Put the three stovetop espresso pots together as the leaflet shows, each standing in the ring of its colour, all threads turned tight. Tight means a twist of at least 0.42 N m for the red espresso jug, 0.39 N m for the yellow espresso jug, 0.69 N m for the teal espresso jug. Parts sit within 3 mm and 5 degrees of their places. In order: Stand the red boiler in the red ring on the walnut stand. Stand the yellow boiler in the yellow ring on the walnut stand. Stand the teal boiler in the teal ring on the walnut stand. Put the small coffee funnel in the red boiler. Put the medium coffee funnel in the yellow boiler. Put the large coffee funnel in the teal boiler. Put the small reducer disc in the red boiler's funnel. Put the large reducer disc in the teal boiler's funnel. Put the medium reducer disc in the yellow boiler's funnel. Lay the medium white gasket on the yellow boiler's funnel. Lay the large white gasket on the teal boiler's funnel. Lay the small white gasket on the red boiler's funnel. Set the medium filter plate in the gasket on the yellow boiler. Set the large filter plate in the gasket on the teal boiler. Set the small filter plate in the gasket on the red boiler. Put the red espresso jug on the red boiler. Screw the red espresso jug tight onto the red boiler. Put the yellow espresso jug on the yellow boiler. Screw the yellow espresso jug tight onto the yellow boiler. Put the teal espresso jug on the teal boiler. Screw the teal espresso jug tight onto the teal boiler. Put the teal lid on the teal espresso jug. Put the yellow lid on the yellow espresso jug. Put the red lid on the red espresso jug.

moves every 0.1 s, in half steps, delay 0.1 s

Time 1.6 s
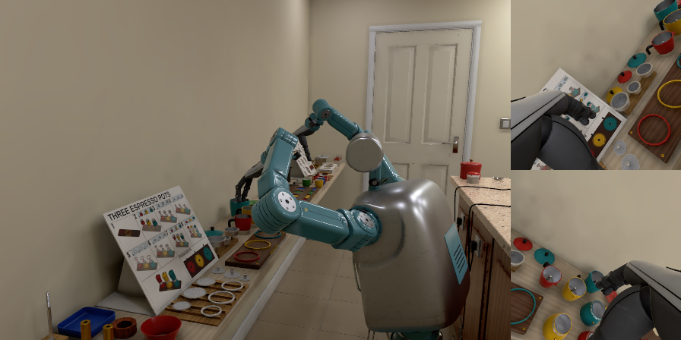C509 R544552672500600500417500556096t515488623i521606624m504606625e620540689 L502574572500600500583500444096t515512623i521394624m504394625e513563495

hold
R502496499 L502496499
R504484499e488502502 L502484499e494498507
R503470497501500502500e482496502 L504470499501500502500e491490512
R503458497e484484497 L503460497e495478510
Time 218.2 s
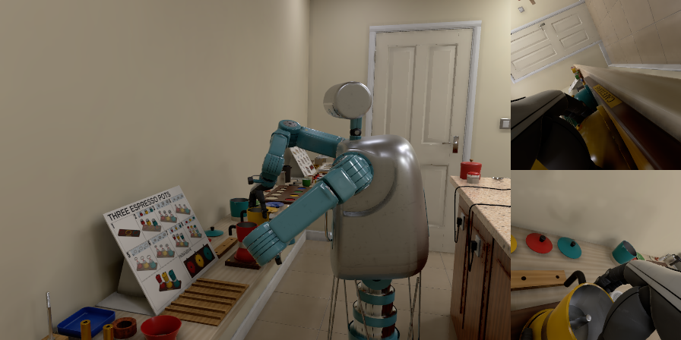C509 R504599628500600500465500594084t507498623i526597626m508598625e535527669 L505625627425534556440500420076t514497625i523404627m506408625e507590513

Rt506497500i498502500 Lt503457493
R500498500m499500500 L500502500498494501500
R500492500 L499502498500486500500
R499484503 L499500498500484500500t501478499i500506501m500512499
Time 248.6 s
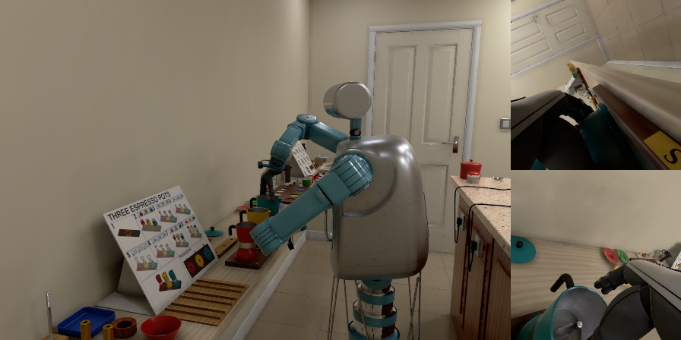C509 R514590663500600499469501595096t518487623i524604625m507606625e557522699 L517625660422534553444499417089t516506624i523401625m505403625e512596549

Rt498500500 Lt500501500i500498500m500498500
Rt498500500 Lt500506499i500495500m501491500
R500500500 Li500495499m501493500
hold
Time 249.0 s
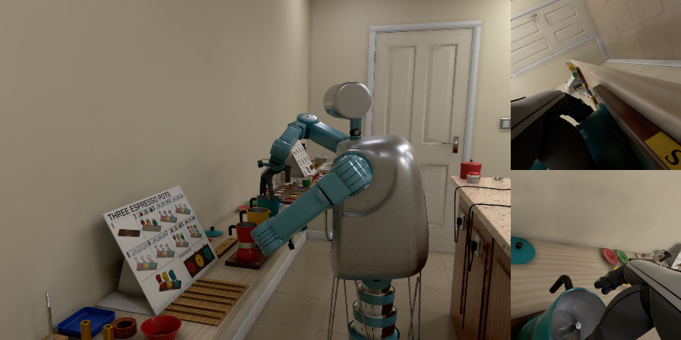C509 R514590663500600500469501595096t516488623i524604625m507606625e557522699 L517624660421533552444499417096t516509624i523397625m505399626e512597550

Rt499500500 L501500502t499501500
hold
hold
hold
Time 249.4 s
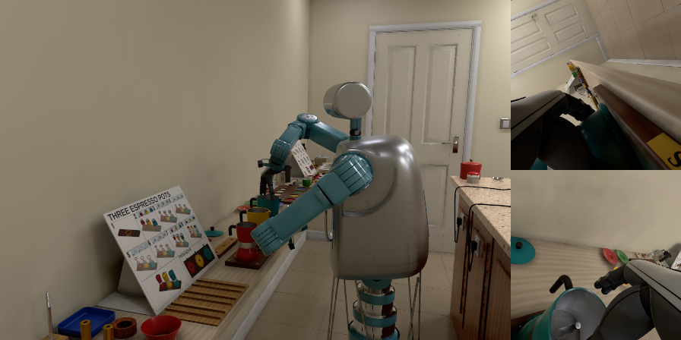C509 R514589663500600500469501595096t515488623i524604625m507606625e557521699 L517624660421533552444499417096t516513623i523394624m506394626e512597550

hold
R500480500t500504501i500496500m500496500 L516494490
R498458501t500510501i500490500m500490500e514462493 L532486478501502497500
R498426501t500511501i500490500m500488500e529432485 L551478458501512497500
R492406501500494500500t500513500i500493499m500488500e539424484 L556474439500522500500
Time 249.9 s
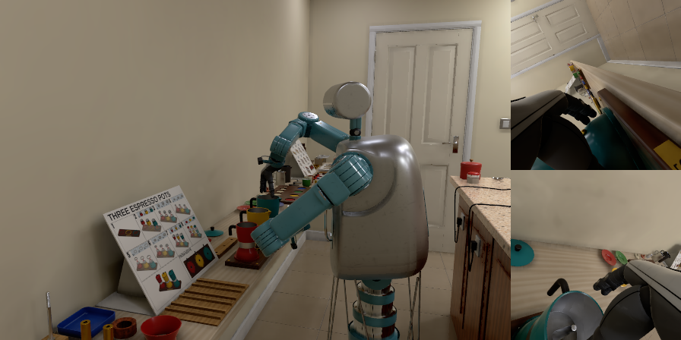C509 R514585663500600499469501595093t515492624i523599626m507602625e558518699 L520623658422534553444499417096t515513623i523394624m506394626e513597548

R462424507500476500500t500512500i501492499m500488500e532454495 L540482411500526500500
R430462517500458500500t500512500i500489500m500488500e515494507 L514492386500524500500t500495502i500508502m500502500
R410516522500448500500t500513500i500488500m500488500e495530517 L491500376500518500500t500490502i500514502m500508500
R406560522500446500500t500512500i500488500m500488500e484548521 L475502375500510500500t500487501i501516501m500511500
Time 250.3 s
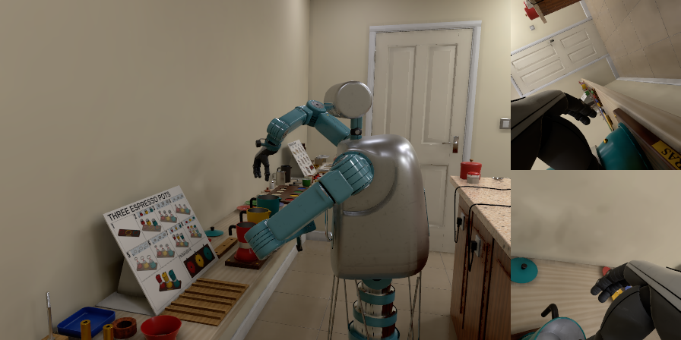C509 R506570665500600499454501589064t515507624i524587625m507586625e564508698 L529619640432534565431500428096t515512623i523395624m506394625e507593530

R408580521501446502500t500510500i500488500m500488500e476556515 L465502376t500488500i501512500m500511500
R409584520501444502500t500509500i500488500m500488500e478558515 L461504376t500490500i500511500m500512500
R409586520499444503500t500508500i500495500m500495500e477564513 L455502378501494496500t500489500i500512500m500512500
R409586520499446503500t500503500i500496500m500496500e473562508 L450500382500488489500t500487500i500512500m500512500
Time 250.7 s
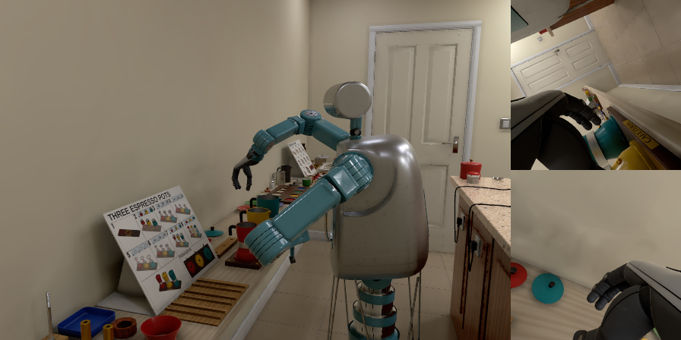C509 R486585670501600500423501563036t515520624i524572626m507572625e560519701 L522619613435534568427500431071t516497625i524413625m506408625e510585499

R409586520499446503500t500503500e471564498 L442500389499478479500i500512500m500512500
R409586520499446503500t500501499i500497499m500497499e463564486 L436500396497470469500t500490500i500511500m500512500
R415586518499448504500t500505499i500496499m500497499 L434498407496462461500t500491500i500506500m500512500
R427584516499456504500t500501500i500499500m500499500 L434498418497458456500t500490500i500504500m500506500
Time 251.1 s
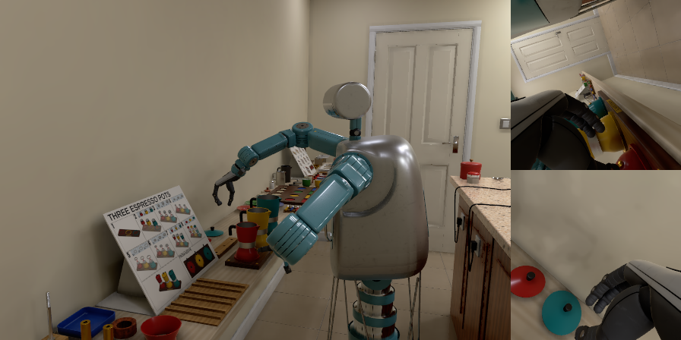C509 R467602674502600500404502528028t515525624i524567625m507568625e553532700 L510619589432545558439509421043t516484625i524428626m506423626e524573475

R455572510499472503500t500504500i500499500m500498500 L435492428496456455500t500497500m500506500
R481554505499488503500t500499501i500502501m500501501 L442488434496456455500t500496500
R496530499 L452482443496454455500t500497499i500503499m500503499
L459476451496454455500t500498500i500501500m500501500
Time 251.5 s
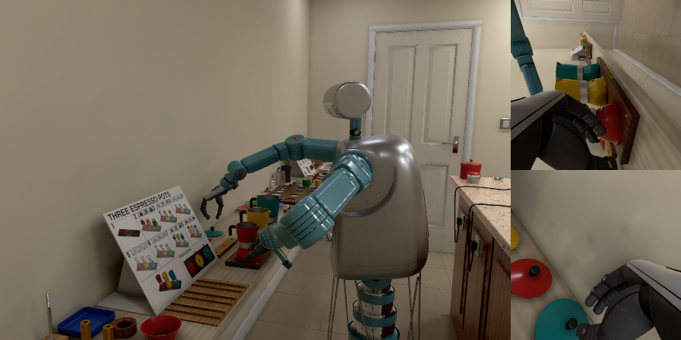C509 R456617677500600499400500506023t516528624i524566625m507566625e547545695 L496619572437569535473522406029t515476625i524432626m506432626e529561467

R499502498500500500500m500501500 L465472455498456454500t500499500
L470470460498456454500i500499500
L475466462495456453500
L479464465497456452500
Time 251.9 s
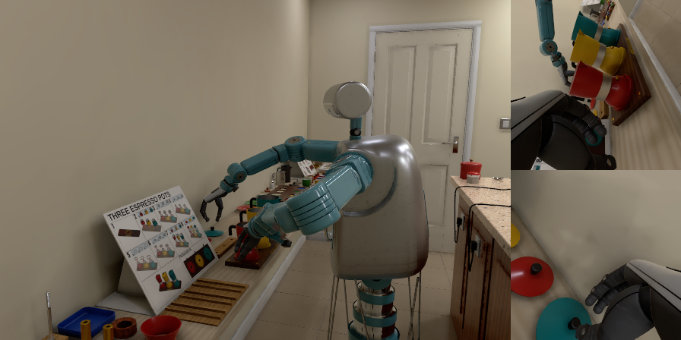C509 R456618677500600499400500506026t515526625i524567626m507567626e546546695 L489614561456588514513522403026t515474625i524433625m506433626e532553465

L479462467498456454500
L480464469496456455500
L485470476496464461500
L489478483498474471500
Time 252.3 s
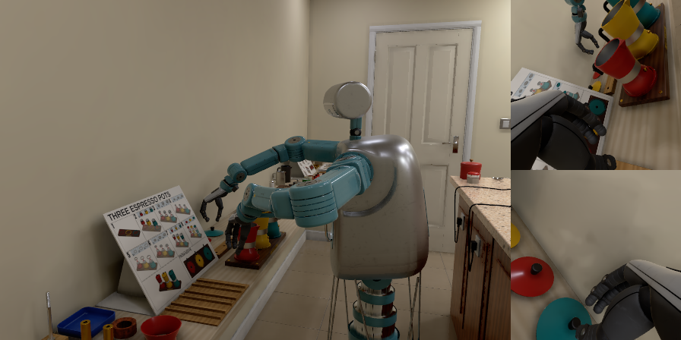C509 R456618677500600499400500506026t515526625i524567626m507567626e546546695 L485606553486599502549508413026t515474625i524433625m506433626e531550465

L495488491499486485500
hold
hold
hold
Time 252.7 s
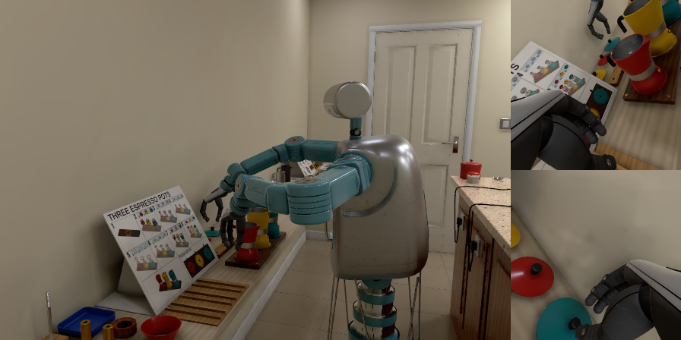C509 R456618677500600499400500506026t515526625i524567626m507567626e546546695 L485603551500600500560500420026t515474625i524433625m506433626e530550466

R500512500 L500500500
R500524500502498499500
R500530500
R500530500t500504500i500496500m500497500
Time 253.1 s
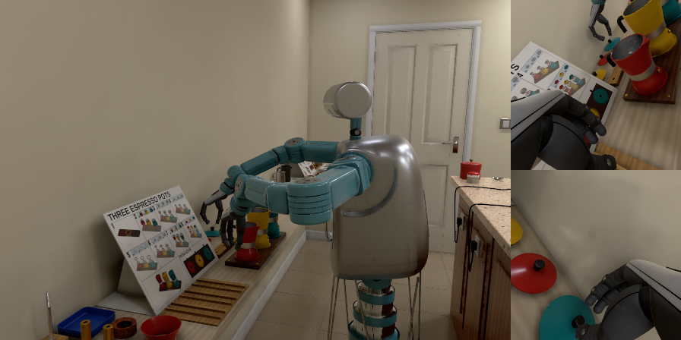C509 R456622677500600500400500505026t515526625i524567626m507567626e546547695 L485603551499600500560500420026t515474625i524433625m506433626e530550466

R500528500t500507500i500494500m500494500
R500524500i500493500
R500516500t500506500i500493500m500494500
R500508500t500506500i500493500m500494500
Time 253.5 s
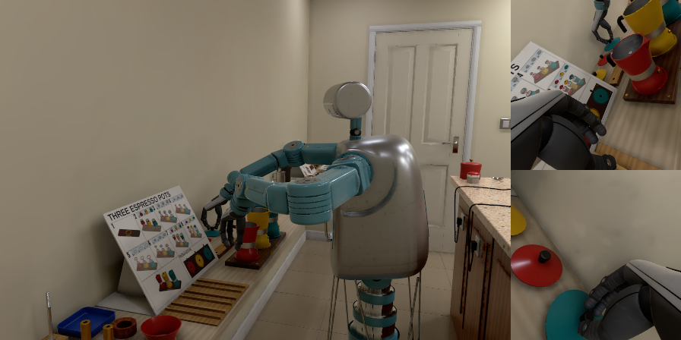C509 R456627677500600500400500505014t515532625i524561626m507562626e545551693 L485603551499600500560500420026t515474625i524433625m506433626e530550466

Rt500506500i500493500m500494500
Rt500502499i500497499m500499499
Rt500506497i499496498m500498498
R500502500t500508497
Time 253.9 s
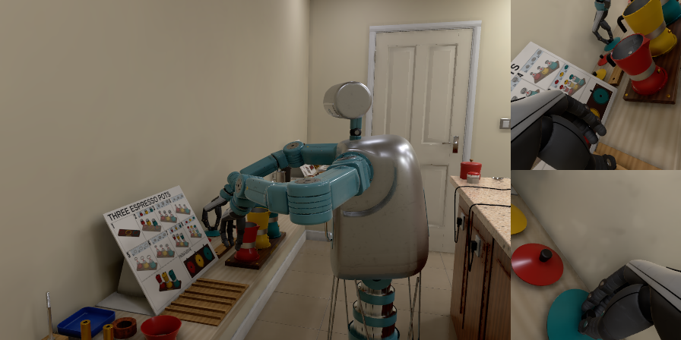C509 R456628677500600500400500505009t515534625i524557626m507559626e545552693 L485603550499600500560500420026t515474625i524433625m506433626e530550466

hold
Rt501506498m499497499
L498490501
L498472501
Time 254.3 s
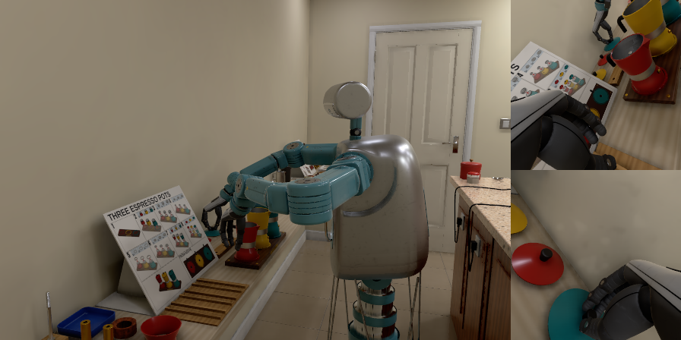C509 R456628677500600500400500505008t515535624i524557626m506559625e545552693 L485603551499600500560500420026t515474625i524433625m506433626e530550466

R500490500e500486500 L490454519500496500500
R500472500 L474442550500492500500
R500444500 L458446577500488500500e415492559
R501416502 L448460596500484500500e402490581
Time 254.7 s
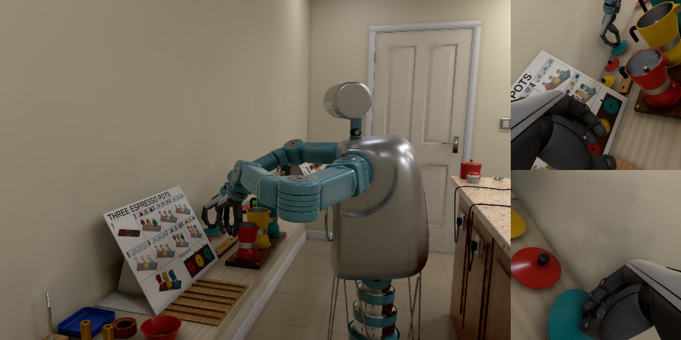C509 R456624676500600500400500505008t515535624i524557626m506558625e545549693 L481593558499600500563500422026t515474625i524433625m506433626e524549469

R501394502 L444472603500482500500e403492597
R502384499 L443478606500482500500e413492606
R515384495 L441478607501482502500
R537392491 L441478607501482502500
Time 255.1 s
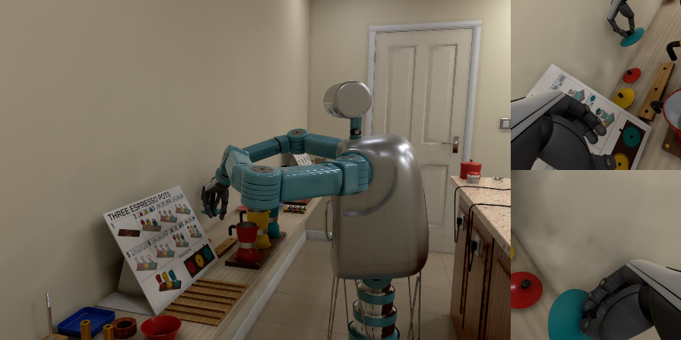C509 R457601677500600500400500505008t515535624i524557626m506558625e548538696 L469587580500600500573499431026t515474625i524433625m506433626e504547489

R562410484500498500500 L441478607501482502500
R590436478500496500500e566450542 L441478607501482502500e475496565
R607460473499494498500e576460545 L441480607501482502500e473482623
R615476471499494498500e578476544 L440482609498482501500e483480634
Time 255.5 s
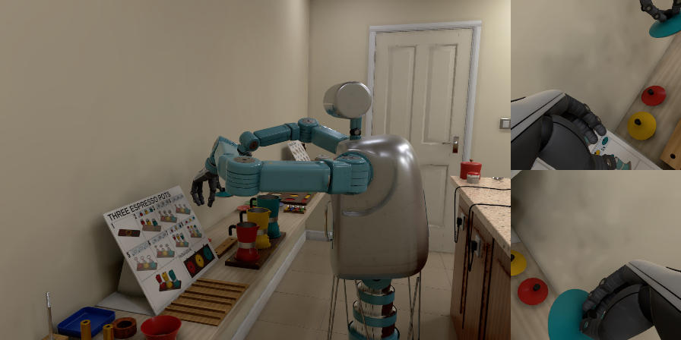C509 R472584673499600501400499503008t515535624i524557626m506558625e559526703 L456582603500600501581500442026t515474625i524433625m506433626e493544514

R618484472499496498500e576486540 L443506602501484502500e494494624
R619486471499496498500e574492535 L451544586501484502500
R614488469499494498500e570498530 L463582561501488502500
R609492471499494498500e567504527 L479608531
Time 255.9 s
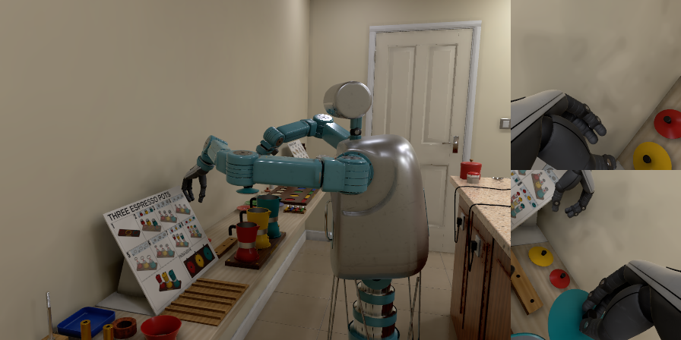C509 R497579666499600501400499499008t515535624i524557626m506558625e576522712 L446586624501600499588499452026t515474625i524433625m506433626e492543541

R592500477e554506519 L491622510
R562508484499498496500 L498620501
R533512490 L499600498
R514508497 L497574499
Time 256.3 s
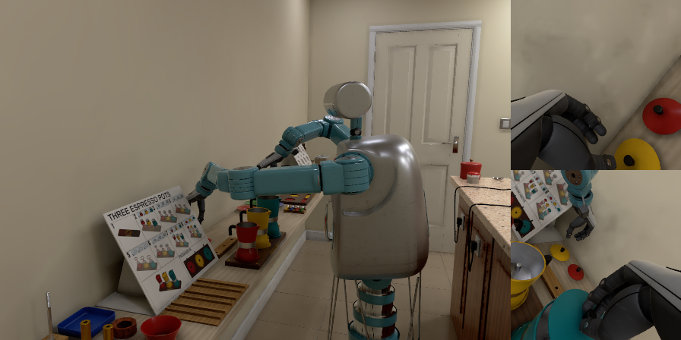C509 R514580661499600500400499497008t515535624i524557626m506558625e588524716 L444610626500600500588499453026t515474625i524433625m506433626e493555547

L500542500
L500518500
hold
hold
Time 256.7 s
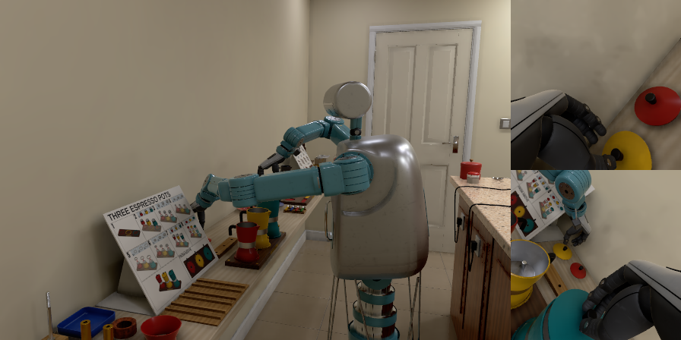C509 R515580661500600500400500497008t515535624i524557626m506558625e589524717 L444618626500600500588500453026t515474625i524433625m506433626e494561548

hold
R499510498501500502500 L501512497
R501520497501500504500 L501524497
R502524499 L501530497500498500500
R500518500499500503500t501504499m500498499 L500528500t500496500i500502500m500503500
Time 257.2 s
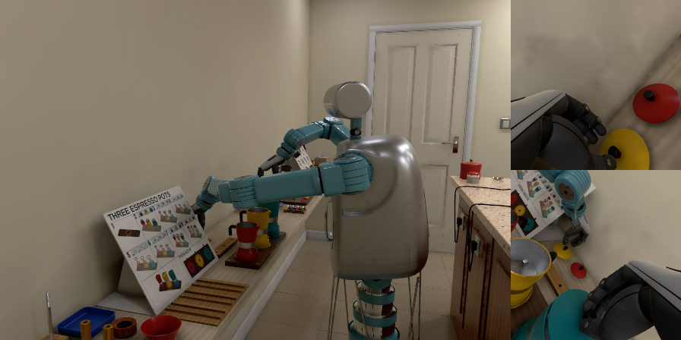C509 R515582661499600501400499497008t515535624i524557626m506558625e588525717 L444621626500600500588500453026t515474625i524433625m506433626e494562548

R502512499t500501500i500499500m500499500 L500526500t500494500i500504500m500506500
R500506500t500499500i500501500m500501500 L500526500
Rt500499500i500502500m500502500 L500516500t500495500i500504501m500506500
Rt500498500i500502500m500502500 L500508500t499495500i500504501m500506500
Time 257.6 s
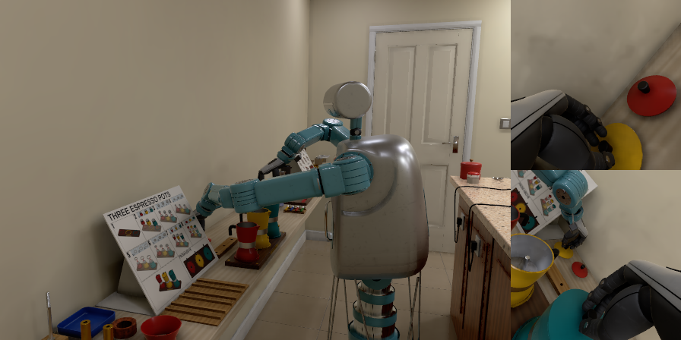C509 R515585661498600500400498497009t515534624i524558626m506559625e588527717 L444627626500600500588500453018t516469625i524436625m506438626e495566549

Rt500498500i500503500m500503500 Lt499495500i500505500m500506500
Rt500495500i500507500m500506500 Li500507499m500503499
Rm500505500 Lt500500499i500507499m500500499
Lt500498499i500503500m500502499
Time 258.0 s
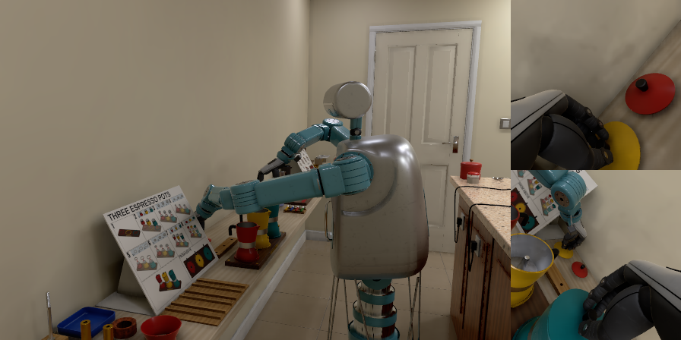C509 R515585661498600500400498497016t515531624i524561626m506562625e588527717 L444628626500600500588500453009t515466625i524441626m506442626e496566549

Lt501493498i499501499m500504499
hold
L500496500
L500482500e496484495
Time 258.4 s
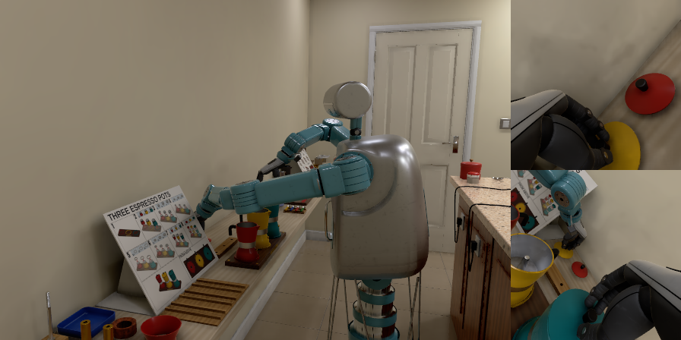C509 R515585661498600500400498497023t515528624i524566626m506566625e588527717 L444628626500600500588500453008t515466625i524442626m506443626e496566549

L500462500t500494499e493474492
L500432500e491462486
L502408499e489454487
L509390501500502500500e490446484
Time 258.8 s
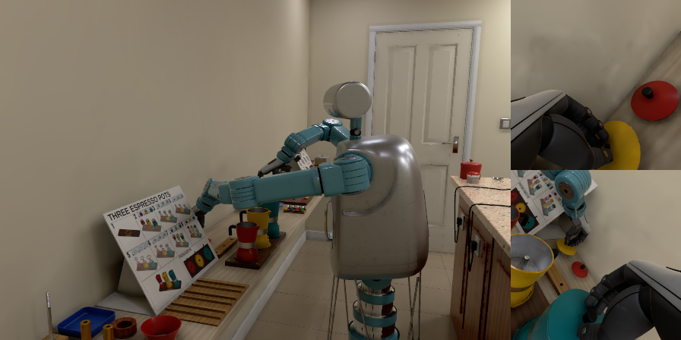C509 R515585661498600500400498497023t515528624i524566626m506566625e588527717 L444620626500600500589500454008t516465625i524441625m506442626e494561547

L520388501500504500500i499503499e492444484
L546400502500508500500m500504498e494448477
L571416502500512500500t500493498
L593438504499516498500
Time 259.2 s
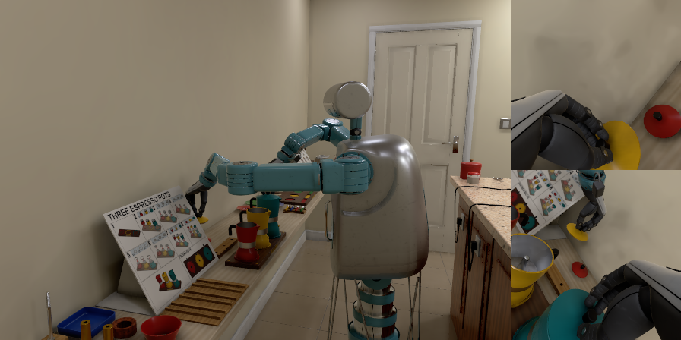C509 R515585661498600500400498497023t515528624i524566626m506566625e588527717 L449597626499600500587501451008t516465625i524441625m506443626e492550543

L606460504499518498500
L614472503499518498500e499482485
L617474504499518498500e500480494
L617476504499520498500e501484502
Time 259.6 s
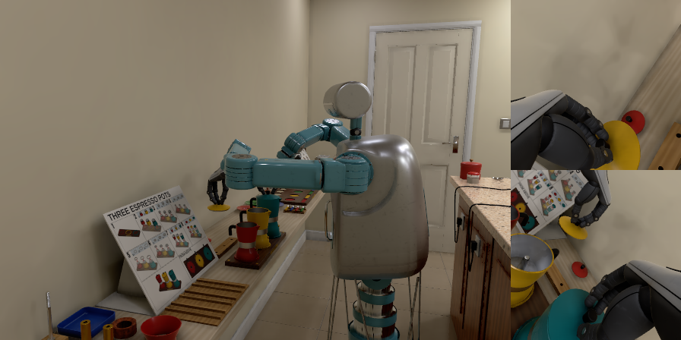C509 R515585661498600500400498497023t515528624i524566626m506566625e588527717 L471586626499600501580501440008t516465625i524441625m506443626e491544538

L615478505499520498500e502486510
L610484504499518498500e503482514
L600494506499516498500
L565512504499512498500
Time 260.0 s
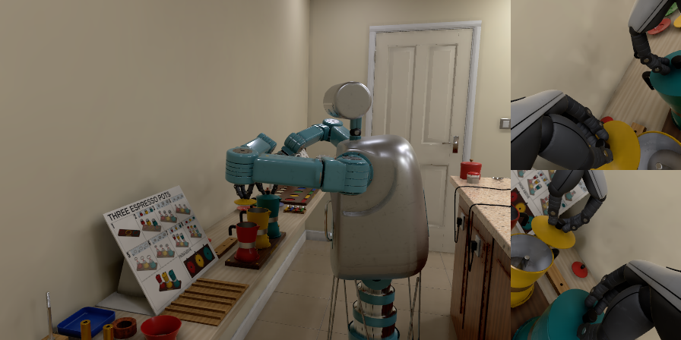C509 R515585661498600500400498497023t515528624i524566626m506566625e588527717 L495581627499600501571501430008t516465625i524441625m506443626e492541539

L529526502
L507520502t499494498
L500508500
R502500499 L500502500
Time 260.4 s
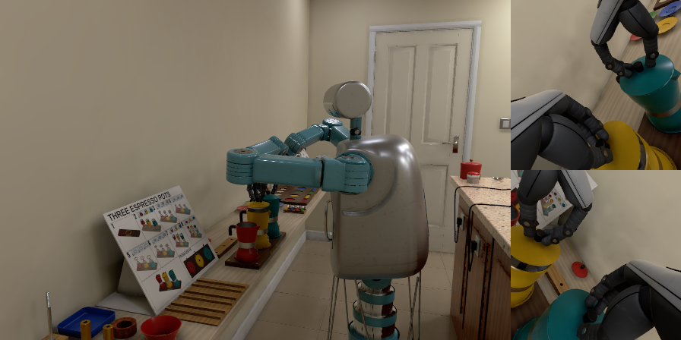C509 R515585661498600500400498497023t515528624i524566626m506566625e588527717 L504585627500600500567500426008t515465625i524441625m506443626e492542541

hold
L500502500
L500510500498500501500
L500518500496500501500
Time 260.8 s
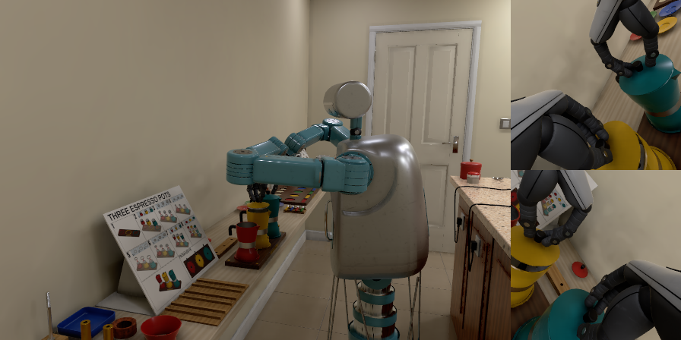C509 R515585661498600500400498497023t515528624i524566626m506566625e588527717 L504585627500600500567500426008t515465625i524442625m506443626e492542541

L500522500496500501500
L500520500t499495499m500503499
L500512500t500498500i500501500m500501500
L500506500t500501500i500499500m500499500
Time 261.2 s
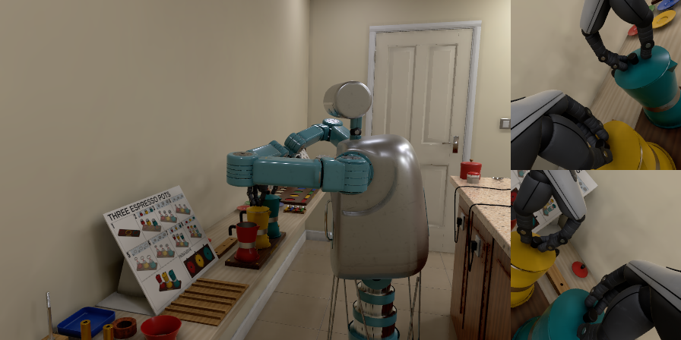C509 R515585661498600500400498497023t515528624i524566626m506566625e588527717 L504589627499600498567499426008t515465625i524442625m506443626e492544542

Lt500501500i500498500m500499500
Lt500502500i500498500m500498500
Lt500502500i500497500m500497500
Lt500505500i500494500m500493500
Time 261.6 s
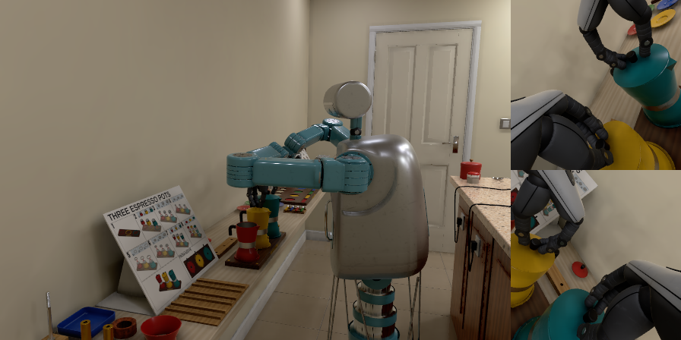C509 R515585661498600500400498497023t515528624i524566626m506566625e588527717 L504590627499600498567499426012t515467625i524440625m506441626e492545542

Lt500505499i500495500m500493499
Lm500496499
hold
R500496500 L500498500t500502500i500499500m500499500
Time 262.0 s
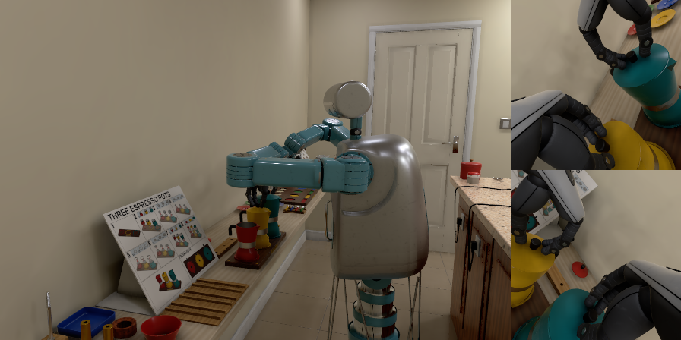C509 R515585661498600500400498497023t515528624i524566626m506566625e588527717 L504590627499600498567499426023t515472624i524434625m506434625e492545542

R500482500 L499482498t500507500i500493500m500493500
R496468499t500498500i500501500m500502500 L498464488t500512500i500488500m500488500
R468466495 L493460451t500516500i500484500m500484500
R438476489501502497500 L487466411t500518500i500482500m500483500
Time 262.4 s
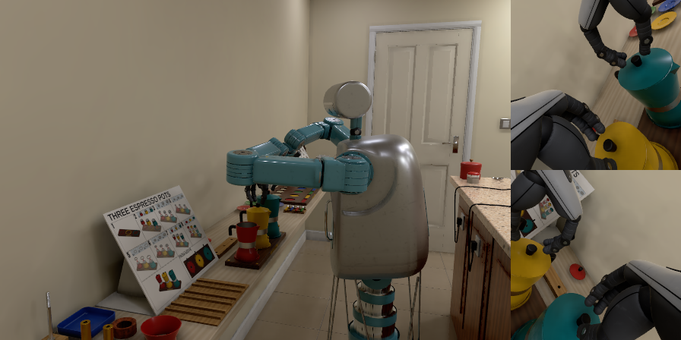C509 R514581661498600500400498497024t515527624i524566626m506567625e588525717 L504585625499600498567499426040t515480624i524426626m506426625e492543541

R411500484e426476465 L481474385m500488500e505488379
R396522483500504500500e412488458 L481480377e516492369
R390532485e409502455 L481482377e529498359
R389536483500504500500e409512450 L481484377499502498500e547502359
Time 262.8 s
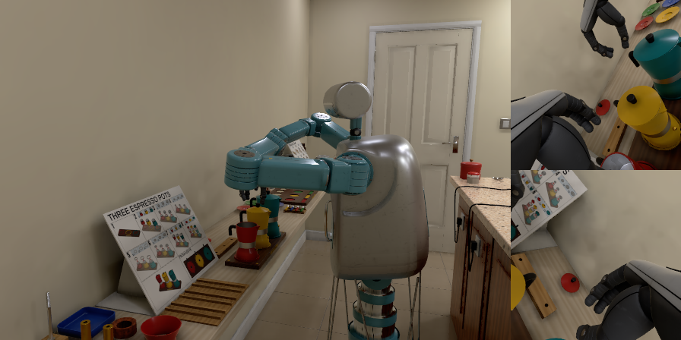C509 R494582658499600500400499499026t515526624i524567626m506568625e573521710 L500580601499600499567500426069t515496624i524411626m506411625e493541517

R389536481500504500500e414518444 L480484375e564504360
R387536482501504502500e417528443 L480484375499500498500
R388538484501506502500e421534435 L480484375
R392544484e426542431 L482484376500500500500
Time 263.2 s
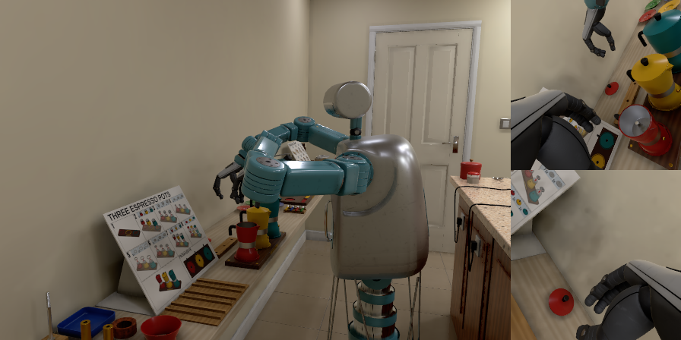C509 R470589654500600500400500502026t515526624i524567626m506568625e554525698 L495576574499600499567500426070t515496624i524410626m506411625e506541487

R403560486501504502500e435552432 L481484377
R419578489e445564437 L481484377
R444592493e461568451 L480484382499500498500
R469596496501502502500e474562463 L483486389
